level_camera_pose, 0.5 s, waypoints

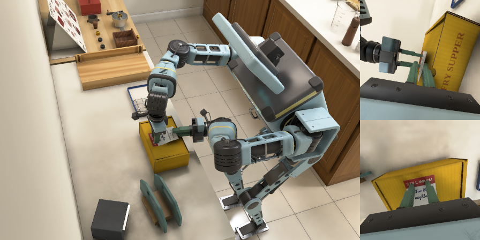R -27 1191 1036, -2 100 0, -35 -1 94, 28. L 55 1185 1064, -99 10 -9, 10 99 3, 13. Base. Camera 1283, 5 72 69, 100 -6 0
R493798509498600500465499594028 L514796516401510491510599503013 B500500500

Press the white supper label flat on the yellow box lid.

R493798509498600501465498594029 L525790508402519491518598506013
